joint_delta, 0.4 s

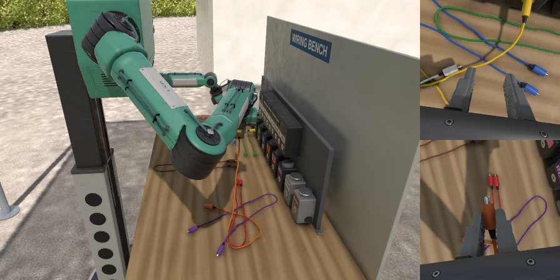R joints 47 46 -69 122 65 -71 -13, 451 -98 282, 6 42 -91, 99 -14 0, 15. L joints -14 41 6 103 39 -65 6, 478 499 144, 42 0 -91, 1 -100 0, 36. Torso joints 905. Base. Camera 280 -1105 755, 6 90 -44, 100 -7 -2

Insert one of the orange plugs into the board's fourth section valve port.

R486351507419300438844485 L499500501501500500500500 B500500500
